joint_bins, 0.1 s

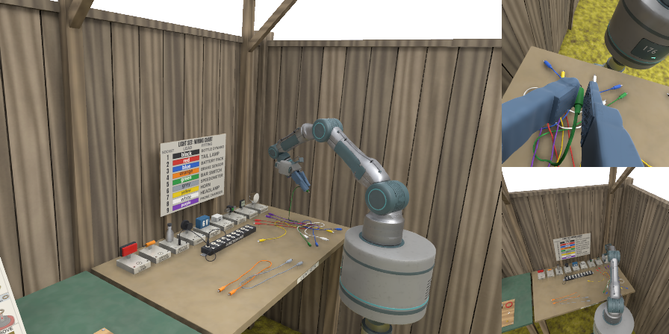R joints 25 53 68 -16 104 -18, 476 -286 1068, -73 5 -68, 8 100 -1, 10. Torso joints 257. Base. Camera -196 1503 1619, 48 -85 -23, -87 -50 5

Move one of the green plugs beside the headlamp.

124 131 124 118 124 119 15 128 128 128 128
